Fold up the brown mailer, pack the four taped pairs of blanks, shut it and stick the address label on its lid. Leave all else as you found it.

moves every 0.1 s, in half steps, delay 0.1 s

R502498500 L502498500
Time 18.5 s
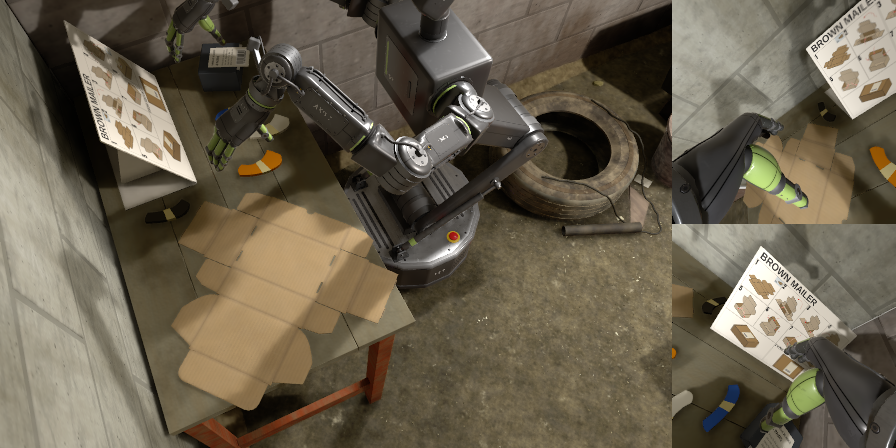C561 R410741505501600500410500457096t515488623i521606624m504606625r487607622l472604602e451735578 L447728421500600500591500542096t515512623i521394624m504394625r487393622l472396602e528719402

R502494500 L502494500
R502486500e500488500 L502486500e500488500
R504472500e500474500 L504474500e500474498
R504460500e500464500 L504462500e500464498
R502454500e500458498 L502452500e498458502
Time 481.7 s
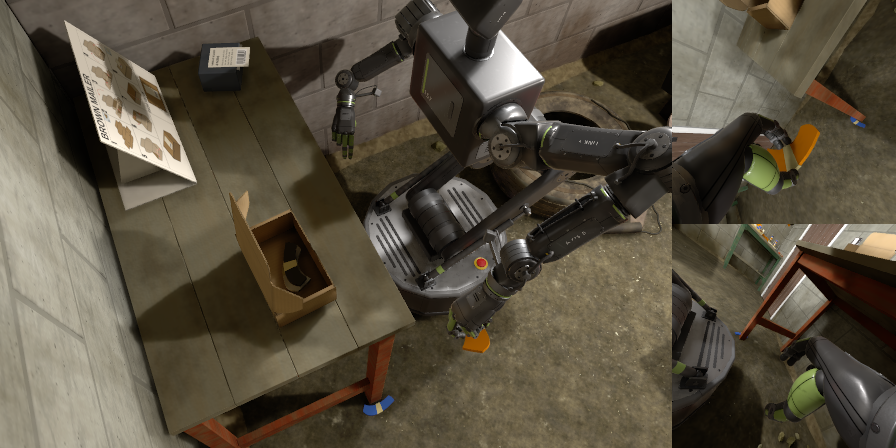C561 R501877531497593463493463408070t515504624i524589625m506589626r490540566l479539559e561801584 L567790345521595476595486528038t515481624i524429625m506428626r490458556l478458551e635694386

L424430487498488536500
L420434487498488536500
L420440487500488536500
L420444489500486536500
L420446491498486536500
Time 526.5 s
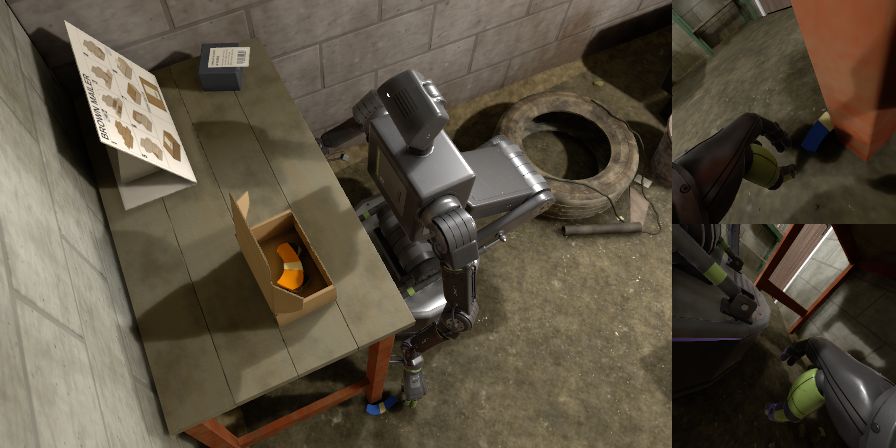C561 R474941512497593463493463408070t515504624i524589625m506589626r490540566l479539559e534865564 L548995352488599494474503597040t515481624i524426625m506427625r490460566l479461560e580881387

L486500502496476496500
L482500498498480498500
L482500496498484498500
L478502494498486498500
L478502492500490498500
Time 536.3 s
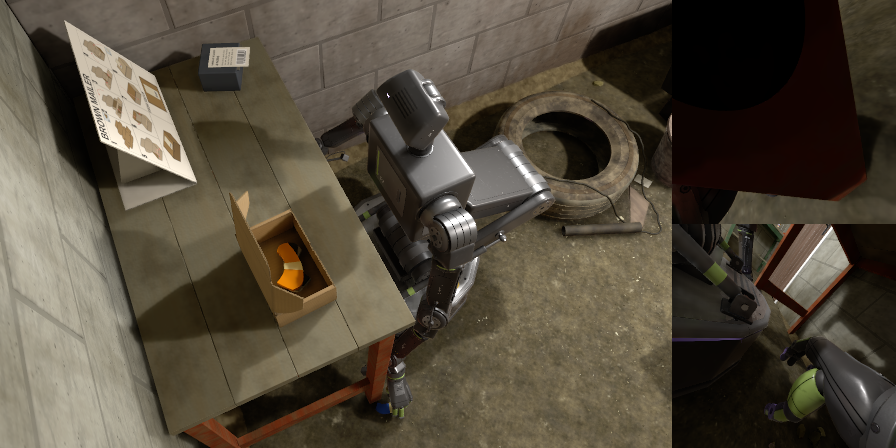C561 R474941512497593463493463408070t515504624i524589625m506589626r490540566l479539559e534865564 L538996344494600492472506596052t515487624i524420626m506420625r490460566l479461560e563882389

L502502498500500498500
L500502498500500496500t500494500i500506500m500505500
Lt500494500
Lm500505500
Lt501495500i500507499m500505500
Li500507499m500505500
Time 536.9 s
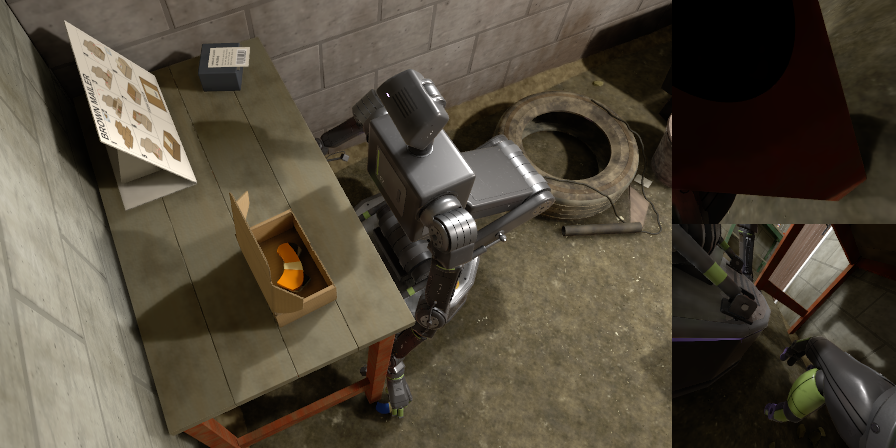C561 R474941512497593463493462408070t515504624i524589625m506589626r490540566l479539559e534865564 L538996344495600493472506596046t514486624i524425626m506425625r490460566l479461560e562882389

Li500506500m500505500
Lt501499500i500502500m500505500
Li500499500m500505500
Lm500505500
Lm500505500
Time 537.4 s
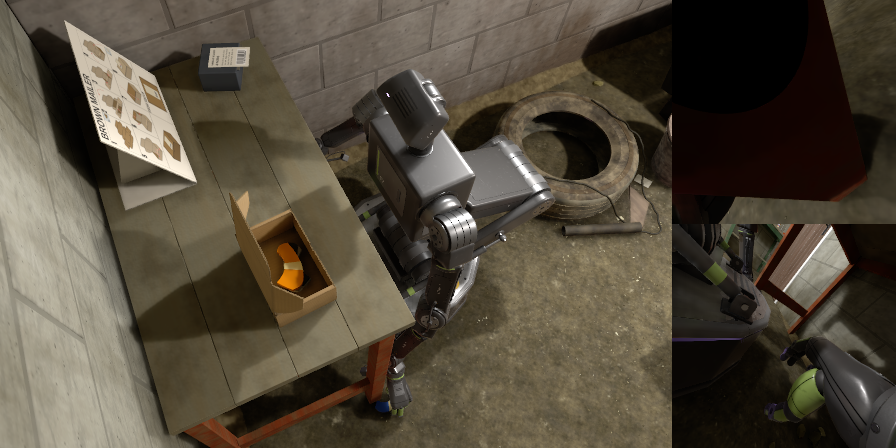C561 R474941512497593463493462408070t515504624i524589625m506589626r490540566l479539559e534865564 L538996344496600493472506596040t515487624i524430625m506433625r490460566l479461560e562882389

Lm500505500
Lm500502500
Lt501493500i499502500m500501499l500500499
Lt501488499i499505499m500503498r500500497l501500497
Lt501485498i499506499m500504498
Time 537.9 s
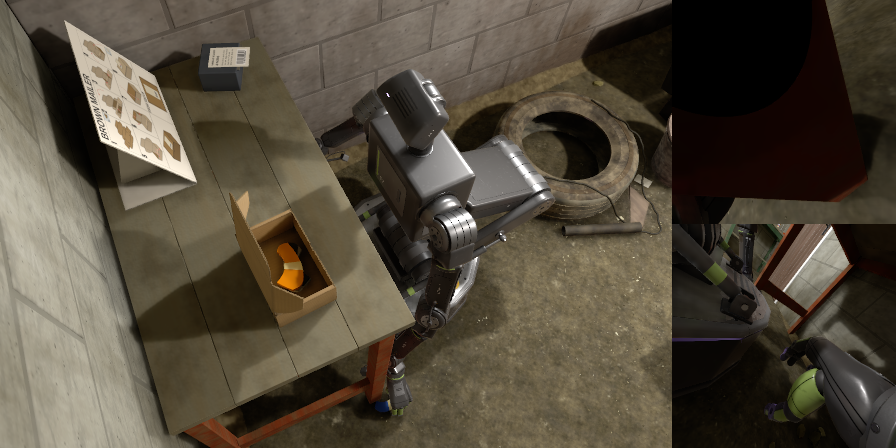C561 R474941512497593463493462408070t515504624i524589625m506589626r490540566l479539559e534865564 L538996344496600493472506596038t514486624i524430625m506437625r490460566l478461559e562882389

Lt502485498i500505499m500504499r500500497l501499497
Lt501489498i500505499m500505499r500500497l501500497
Lt501490499l501500498
Lm500506498r500500497l500500498
Lt501489498i500505499r500499497l500500498
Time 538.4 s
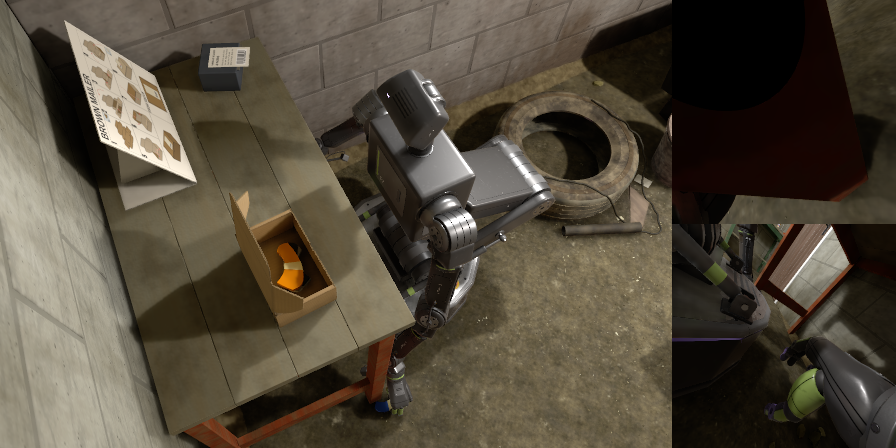C561 R474941512497593463493462408070t515504624i524589625m506589626r490540566l479539559e534865564 L538996344496600492472506596027t515480624i523435625m506440625r490460561l479461555e562883389

Ll500500498
Lm499506498r500499497l500499498
hold
L500500500
L502498500r500499499l500499499
L506494502500500498500
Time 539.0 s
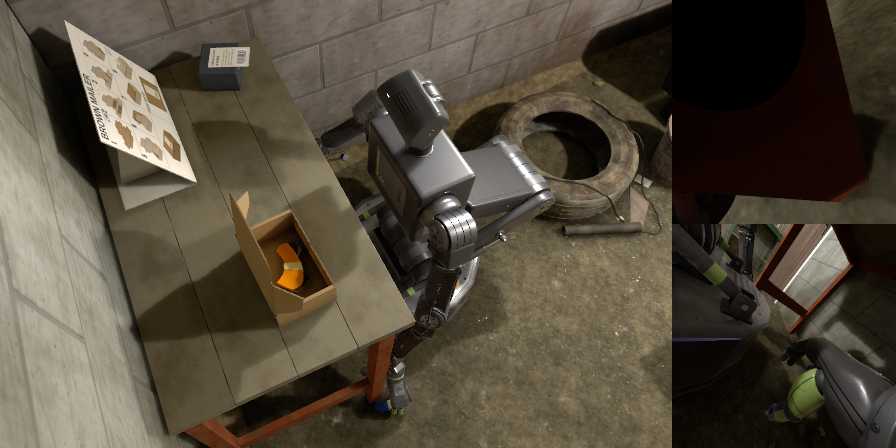C561 R474941512497593463493463408070t515504624i524589625m506589626r490540566l479539559e534865564 L538996344496600492472506596027t515479624i524435625m506440625r490459557l478460552e562883389

L510492504
L514494508500500498500t500490499i499502500m500506498r500499499
L518496508t499492499m500507497
L520494508500500498500t499491499i499503500m500509497
L522494510500502498500i500504499m500510496
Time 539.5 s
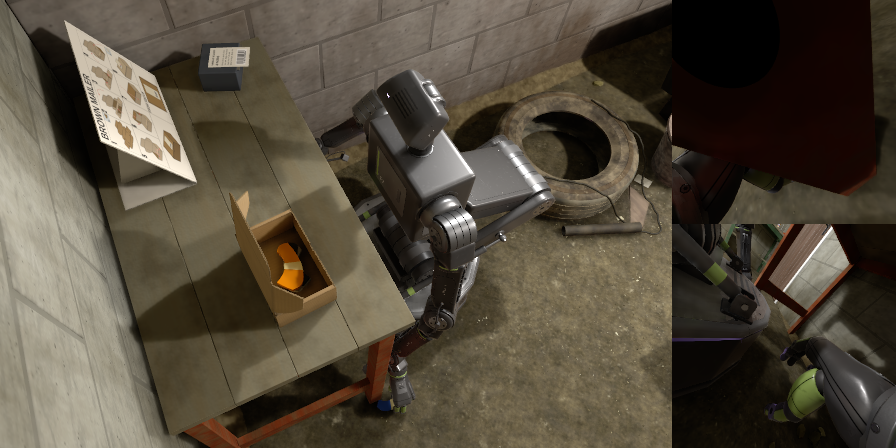C561 R474941512497593463493463408070t515504624i524589625m506589626r490540566l479539559e534865564 L542995346497600492472507596023t516476624i523438624m506440625r490458556l478459551e570882388

L526496512
L528498512502504498500t499490498m500511495
L526498514504508498500
L528496516506512498500
L530496516506514498500e538488484
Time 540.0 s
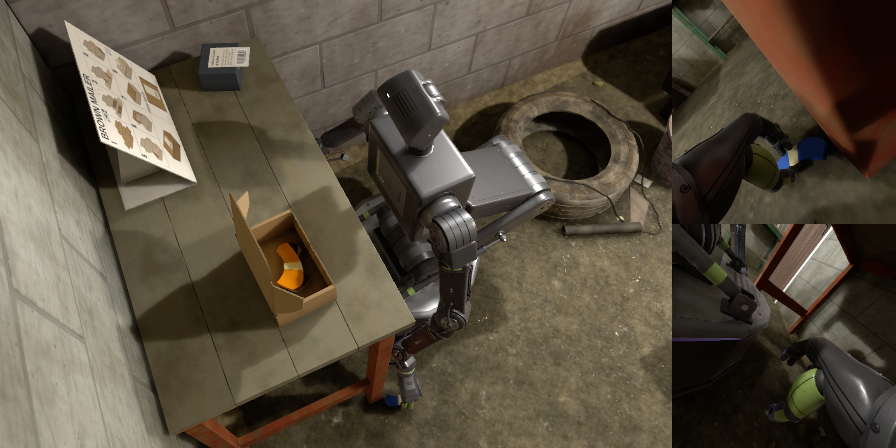C561 R474941512497593463493463408070t515504624i524589625m506589626r490540566l479539559e534865564 L549994349499600494477506597022t515477624i523439624m507440626r490457556l478459551e580881386

L532498518506514498500t501489498i500501500m498510495l500499500
L530498518506514498500
L518498512504508498500
Lt500491498i499502500
hold
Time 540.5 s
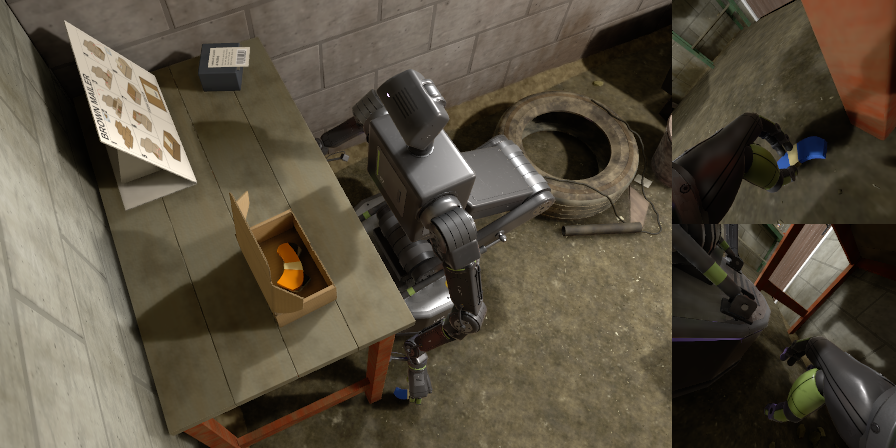C561 R474941512497593463493463408070t515504624i524589625m506589626r490540566l479539559e534865564 L556993353500600498487502599021t515476624i523440624m506440626r490457556l478458551e586878384

L500500500
hold
L500504500502502500500
L500510498504504500500
L500510498504504500500
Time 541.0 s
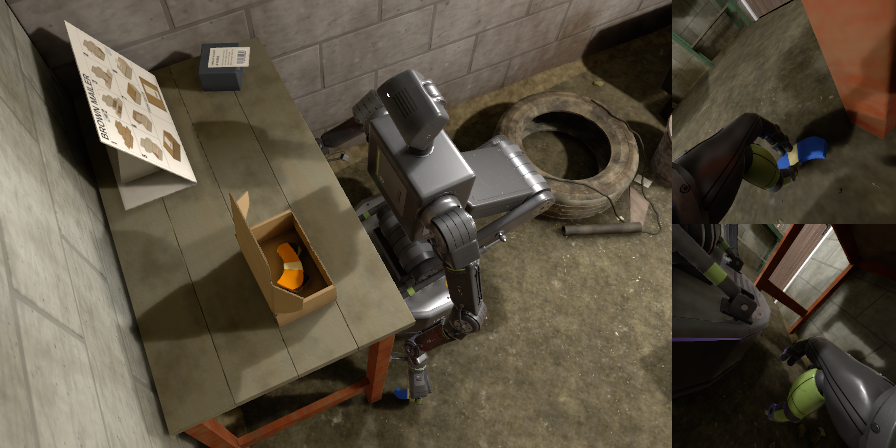C561 R474941512497593463493463408070t515504624i524589625m506589626r490540566l479539559e534865564 L556994353500600499488501599020t515476624i523442624m506440626r490457556l478458551e585879384

L498508500502504500500t500493499m500508496
L498508502t500497500m500502499
Lt501500500i500498501m500498501
Lt501502500i500495501m500495501
Lt501503499i500492501m500493500
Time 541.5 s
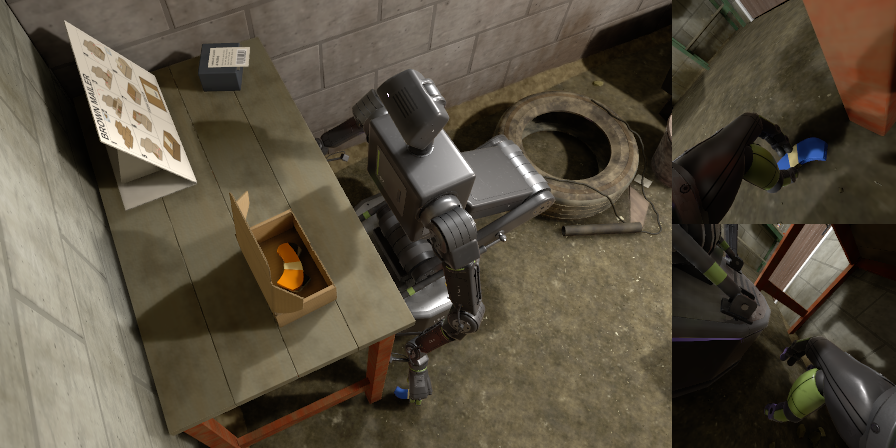C561 R474941512497593463493462408070t515504624i524589625m506589626r490540566l479539559e534865564 L556995353500600500490500599021t515479625i522444623m506440626r490457556l478458551e585879385

L500506502t500511500i501477502m500482499r500500503l501502503
Lt500507500i501474502r500501504l500501503
Lt500503501i502472503r500502507l500501504
Lt500499500i501487501r500501504l500501502
Li501501500r500500504l501502504
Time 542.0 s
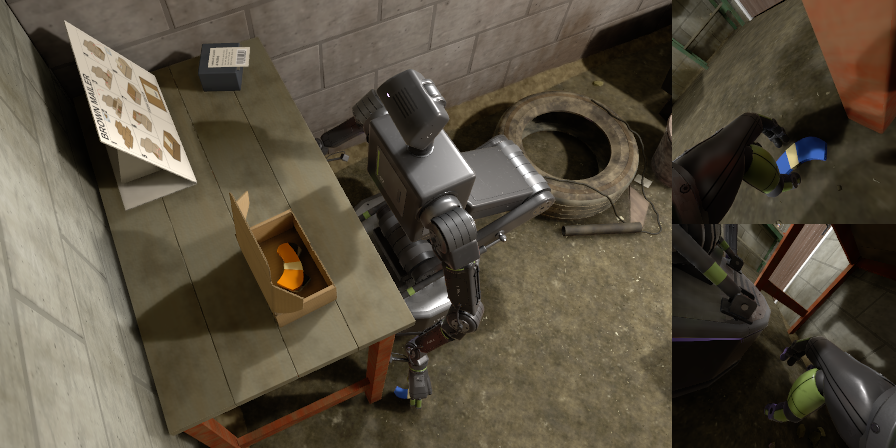C561 R474941512497593463493463408070t515504624i524589625m506589626r490540566l479539559e534865564 L556996353500600500490500599052t515486625i523417625m506422625r490459561l478459555e584879385

Li500506500r500500502
Lm501500500r500500502l501501503
Lr500500502
Lr500500502l500500502
Lr500501501
hold
